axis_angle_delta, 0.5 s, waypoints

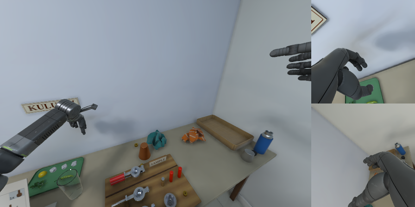R 357 -301 693, 87 45 -21, 43 -89 -16, 96, tips 15 -12 123, 21 106 124, 4 106 125, -13 107 122, -28 104 102. L 596 454 286, 0 0 -100, -81 -58 0, 43, tips 15 -18 124, 24 -76 126, 6 -76 125, -10 -40 66, -21 -39 59. Base. Camera 88 1 693, 91 2 -41, 2 -100 0

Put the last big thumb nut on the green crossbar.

right position: -0.1 0.1 0.0; rotation: -0.84 -0.54 -0.01 0.3; thumb: 0.0 0.0 0.0
left position: -0.1 0.1 0.0; rotation: -0.07 -0.33 0.94 0.1; gripper: 4.3; thumb: 0.0 0.0 0.0; index: -0.1 0.0 0.0; middle: 0.0 0.0 0.0; little: 0.0 0.0 0.0
base: 6.5 -11.7 -7.9
